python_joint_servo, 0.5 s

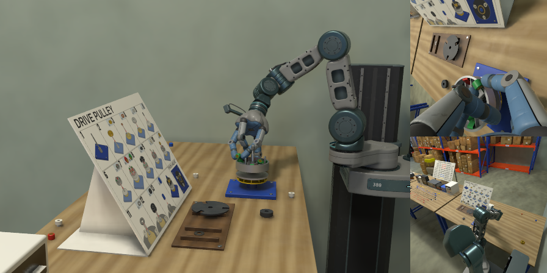R joints 49 55 5 129 -53 26 143, 336 -465 109, 67 -25 -70, -55 46 -70, 53, tips 0 29 121, 19 0 159, 0 100 154, -12 0 158. Torso joints 535. Base. Camera 1803 -358 473, -97 -15 -21, -15 99 1
arm.servo_j([0.857, 0.962, 0.091, 2.252, -0.923, 0.462, 2.501])
arm.gripper.move(0.053)
arm.move_thumb(0.000, 0.029, 0.121)
arm.move_index(0.019, 0.000, 0.159)
arm.move_middle(0.000, 0.100, 0.154)
arm.move_ring(-0.012, 0.000, 0.158)
torso.move(0.535)
base.move(0.000, 0.000, 0.000)

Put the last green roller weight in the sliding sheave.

arm.move_index(0.021, 0.000, 0.157)
arm.move_middle(0.000, 0.101, 0.154)
arm.move_ring(-0.019, 0.000, 0.158)
